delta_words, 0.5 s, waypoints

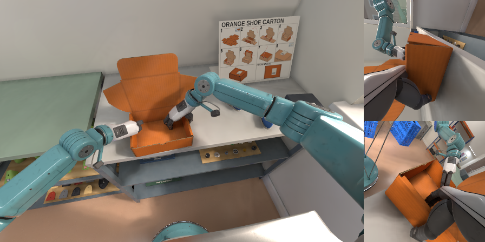R -7 506 379, 3 98 18, -96 8 -28, 61, tips 15 9 124, 20 86 125, 4 84 125. L -198 496 357, -10 71 70, -95 14 -28, 5, tips 15 -38 123, 21 -57 124, 5 -60 125. Base. Head -10 52. Camera 1331, 0 79 62, 100 0 0

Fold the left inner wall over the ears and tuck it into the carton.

R right 2 down 5 tipright 1 open 7t500497500i501503500m500505500 L down 12 tipaway 1 close 5t497494498i500502499m500504498 B500500500 E501500
